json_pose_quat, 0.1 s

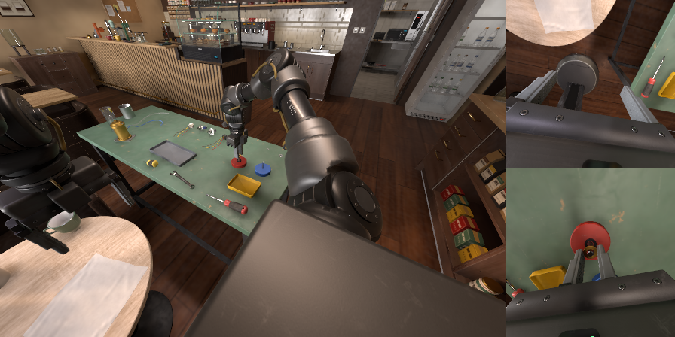R 507 -617 64, 0 0 -100, 0 -100 0, 23. L 452 -68 271, 0 0 -100, 0 -100 0, 110. Camera 94 -72 572, 39 -64 -66, -86 -52 0
{"right": {"position": [0.507, -0.617, 0.064], "rotation": [0.000, -1.000, 0.000, 0.000], "gripper": 0.023}, "left": {"position": [0.452, -0.068, 0.271], "rotation": [0.001, -1.000, 0.000, 0.000], "gripper": 0.110}}

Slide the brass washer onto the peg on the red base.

{"right": {"position": [0.507, -0.617, 0.058], "gripper": 0.000}}
